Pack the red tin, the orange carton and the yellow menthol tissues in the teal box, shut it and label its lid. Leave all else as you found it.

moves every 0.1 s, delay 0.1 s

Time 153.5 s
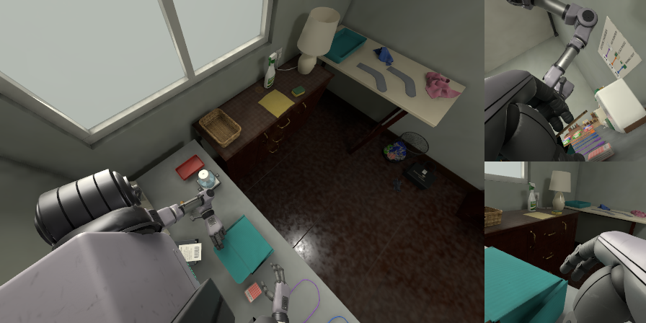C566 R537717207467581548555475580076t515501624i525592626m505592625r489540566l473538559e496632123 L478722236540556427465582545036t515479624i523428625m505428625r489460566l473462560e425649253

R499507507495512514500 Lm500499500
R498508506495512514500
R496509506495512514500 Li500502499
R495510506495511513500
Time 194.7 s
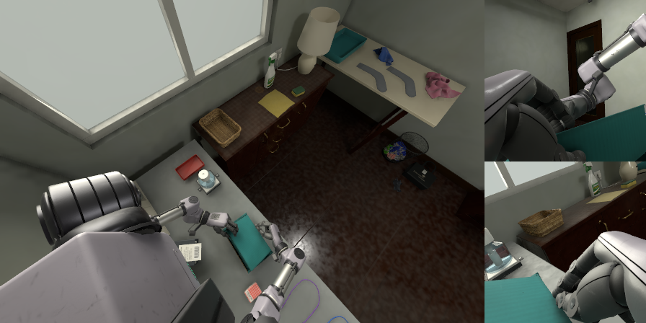C566 R527728256419554524523493597000t515548622i521554626m505551625r488542557l472540552e518651182 L494714248560560448421556475029t517477624i522433625m505433625r488458557l473461553e405638239

Rt500497500r500499503l500499502 Li500499500r500501503l500501503
Rm500499499l500499502 Lt497498500i500497500m500496501r500501506l500501505
Ri500496499m500499499 Lt497501500i501493500m500494501r500501506l500501505
Rt500497501r500500501l500500501 Lt496503499i501493500m500493500
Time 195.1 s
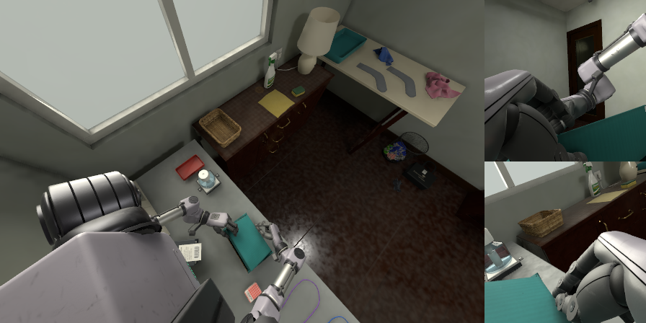C566 R527728256419554524523492597000t515546621i521554627m505551626r488541559l473539554e518651182 L494714248560561448421556475032t518479625i522432625m505431625r489460562l473462556e405638239

Lt496504499
Rt499497501 Lt495503500
Ri500497499 Lt495502500
Lt495500500
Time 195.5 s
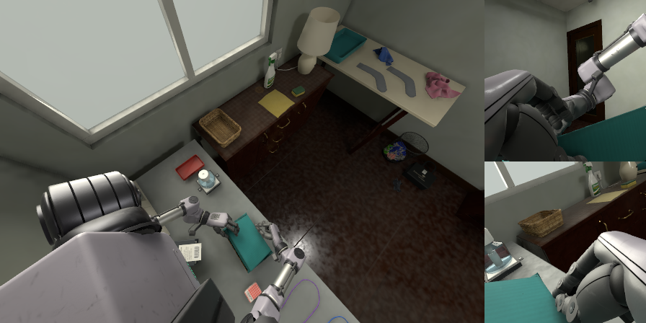C566 R527728256419554524523492597000t515546621i521554627m505551625r488541560l473539554e518651182 L494714248560560448421556475043t517483624i523425625m505425625r489460566l473463560e405638239

hold
L500504500503500497500
Rt499497500i500499500 L500506500504500495500t495498499
L501505501503500496500
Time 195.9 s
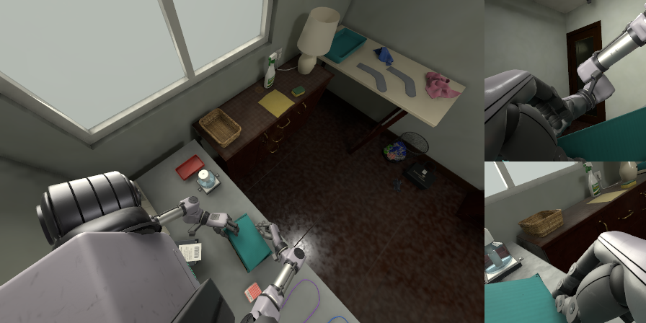C566 R527728256419554524523492597000t515546621i521553626m505551625r488541560l473539554e518651182 L494715247561560449422558476044t516484624i523425625m505424625r489460566l473463560e405638239

Lt495497499
Rt500504498i500495498m500496498r500500501 Lt496497500
R500500500t502517491i499487494m500490494r500500501 L500500500500500500500
Rt504529482i498481490m500484490r500500498l500500499 Lt497497500
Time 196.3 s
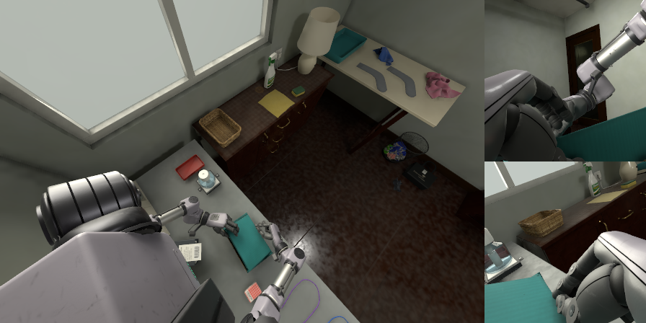C566 R527728256419554524523492597000t514546620i521552626m505550625r488541561l473539554e518651182 L494716248563560450424560476043t514483624i523425625m505424625r489460566l473463560e406639240

Rm500485490l500501498
Rt503523485i499486493m500486492r500501497
Rt502517488i499489495m500489494
Rt501511492i499492497m500492496l500500499 Lt498497500
Rt500504497i500497500m500496499r500501498l500501498 L500506499502500498500t499497500
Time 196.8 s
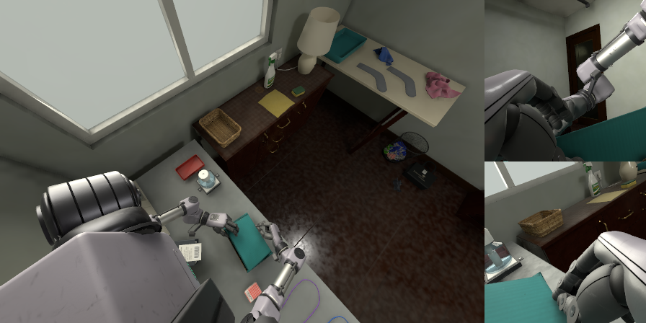C566 R527728256419554524523493597000t514547619i521551625m505549624r488542558l472540553e518651182 L493716247562560450424560476043t514482624i523425625m505424625r489460566l473463560e406639240

R498501499t498496500i500502501m500500501r500501498 L499514497504501495500
Rt498494501i500503501m500502502 L498515496503501495500
Rr500499501l500499501 L498510496500500498500
R498502498500500500500t499500501i500501500m500501500r500498504l500498503 L498505497496500505500
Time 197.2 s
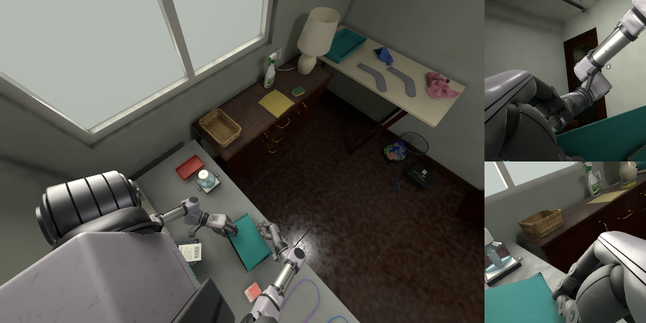C566 R527728257419554524523492597000t514544618i521552626m505549625r488543556l472541551e518651182 L493720247565559451426564479042t514481624i523425625m505424625r489460566l473463560e409641242

Rt500502501i500497499m500498498r500498505l500498504 L499503498492500510500t499499500
R499500499t501504502i500496499m500497498 L501502498490500513500
R501497501t501505501i500495498m500496498 L501502498489500514500t500499500
R504493501t501506500i500494498m500495498r500500501l500500501 L500503499489500514500t501500500m500501500
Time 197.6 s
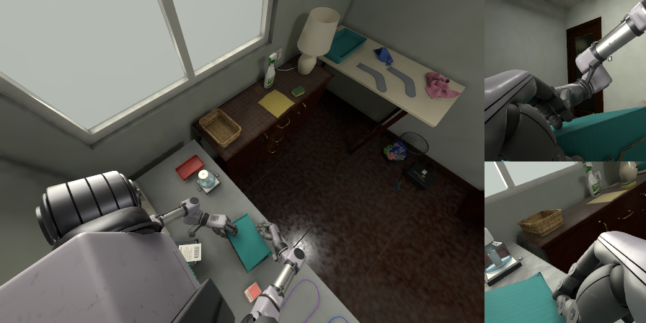C566 R527728256419554524523492597000t514545619i521552626m505551625r488541560l473539555e518651182 L492721246558561446419553473041t513481624i523425625m505424625r489460566l473463560e408641240

R508488501t502507499i499493497m500494497 L499504499489500514500t501501500
R510483498t502508498i499492497m500493496 L499505499490500514500t501501500
R511478496t501499501i500496499m500497499r500501497l500501498 L499506499491500513500t501501500m500503500
R511477493t500497501i500497499m500498499 L500509499491500513500
